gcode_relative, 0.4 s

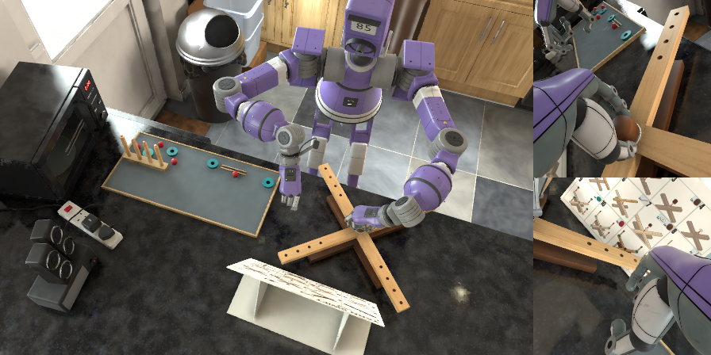R 539 -153 133, 0 0 -100, 99 17 0, 28, tips 16 18 107, 16 76 107, 6 44 74, -10 40 66. L 575 77 94, 0 0 -100, 21 98 0, 29, tips 14 -24 124, 24 -69 125, 6 -68 125, -10 -43 56. Base. Camera 1289 -107 1345, -56 -10 -82, -18 98 1

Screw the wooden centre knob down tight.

T1 G91 G1 X0.0 Y0.0 Z0.0 A0.0 B0.0 C0.0 S27.4
T2 G91 G1 X0.0 Y-0.1 Z0.7 A-0.2 B0.0 C-1.7 S37.0
T2 M100 (thumb) 0.1 4.5 0.3
T2 M100 (index) 0.0 -3.3 -0.1
T2 M100 (middle) -0.1 -5.1 0.3
